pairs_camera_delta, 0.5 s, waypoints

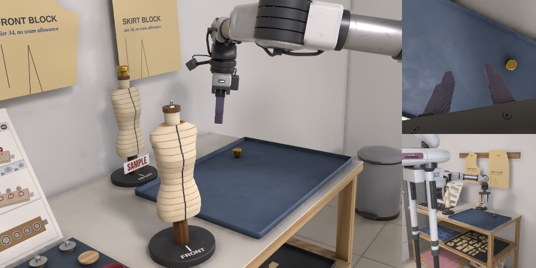R 48 -48 1117, -6 95 31, 6 -31 95, 44. Base. Camera 1213, -5 -95 -30

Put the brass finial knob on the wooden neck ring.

position x=+59 y=+63 z=+119 rotation rx=-0.4 ry=-11.7 rz=-10.9 | base forward=+0 left=+0 turn_left=+0.0
